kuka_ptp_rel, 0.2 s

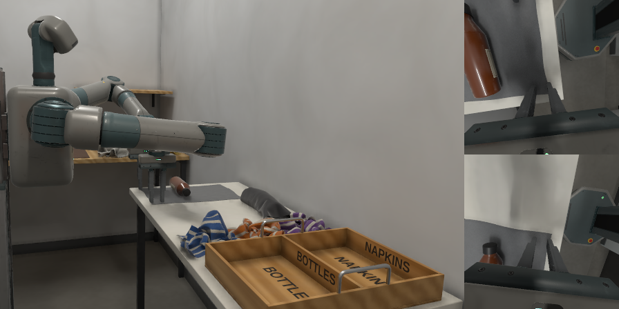R joints 85 8 -92 116 -96 90 19, 427 62 15, 0 0 -100, -100 3 0, 28. L joints 111 53 -126 136 85 -68 -12, 429 267 15, 0 0 -100, -100 3 0, 28. Torso joints 604. Base. Camera 32 -1506 445, 40 90 -16, 92 -40 4

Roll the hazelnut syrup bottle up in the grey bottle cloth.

L: PTP_REL {A1 -0.10, A2 0.05, A3 0.04, A4 -0.19, A5 0.09, A6 0.14, A7 -0.32}
